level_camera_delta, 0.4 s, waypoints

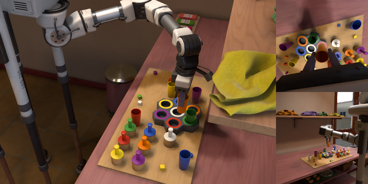R 161 713 849, 0 100 0, -32 0 -95, 39. Base. Camera 888, 0 62 78, 100 0 0

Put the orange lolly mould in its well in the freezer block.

R555527579500500500497 B500500500
